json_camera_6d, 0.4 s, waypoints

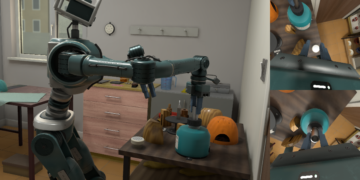R 266 90 1189, -5 98 18, 42 18 -89, 26. L 68 23 1215, 30 94 -18, -71 10 -70, 34. Base. Camera 1284, 5 -98 -18
{"right": {"position": [0.266, 0.090, 1.189], "rotation": [0.906, -0.027, 0.423, 0.420, 0.181, -0.889], "gripper": 0.026}, "left": {"position": [0.068, 0.023, 1.215], "rotation": [0.638, -0.334, -0.694, -0.709, 0.097, -0.698], "gripper": 0.034}, "base": [0.000, 0.000, 0.000]}

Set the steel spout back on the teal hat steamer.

{"right": {"position": [0.266, 0.090, 1.189], "rotation": [0.906, -0.027, 0.422, 0.420, 0.180, -0.889], "gripper": 0.068}, "left": {"position": [0.068, 0.023, 1.215], "rotation": [0.638, -0.334, -0.694, -0.709, 0.097, -0.698], "gripper": 0.078}, "base": [0.000, 0.000, 0.000]}
